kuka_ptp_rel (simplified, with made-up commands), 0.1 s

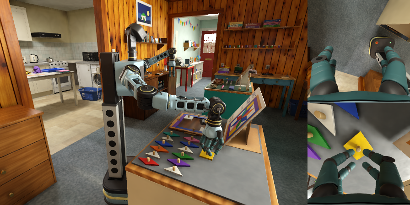R joints 60 65 -60 65 78 -87 -28, 501 -514 50, 0 0 -100, 91 42 0, 17, tips 19 -17 131, 19 17 131, -19 17 131, -19 -16 131. L joints -37 86 63 110 97 -115 109, 355 449 260, 0 0 -100, 0 -100 0, 112, tips 19 66 131, 19 -66 131, -19 -66 131, -19 66 131. Torso joints 642. Base. Camera 274 -1193 504, -6 95 -31, 100 6 0

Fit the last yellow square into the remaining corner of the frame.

R: PTP_REL {A1 -0.35, A2 -0.13, A3 -0.03, A4 -0.13, A5 -0.03, A6 0.41, A7 -0.01}
R: GRIP(10.8)
R: SET_thumb({thumb_x 0.0, thumb_y 1.7, thumb_z 0.0})
R: SET_index({index_x 0.0, index_y -1.5, index_z 0.0})
R: SET_middle({middle_x 0.0, middle_y -1.4, middle_z 0.0})
